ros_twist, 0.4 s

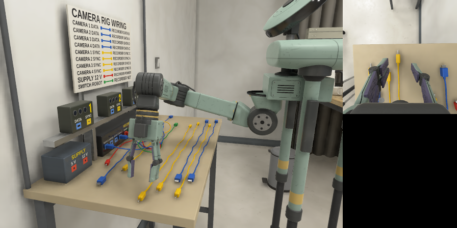R 571 426 67, 1 27 -96, 100 -2 0, 56. Base. Camera 336 999 381, 25 -94 -23, -97 -26 0

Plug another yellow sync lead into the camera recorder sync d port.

twist: {linear: {x: -0.006, y: 0.012, z: -0.006}, angular: {x: 0.00, y: 0.01, z: 0.03}}
gripper: {position: 0.056}
cmd_vel: {linear: {x: 0.000, y: 0.000}, angular: {z: 0.000}}
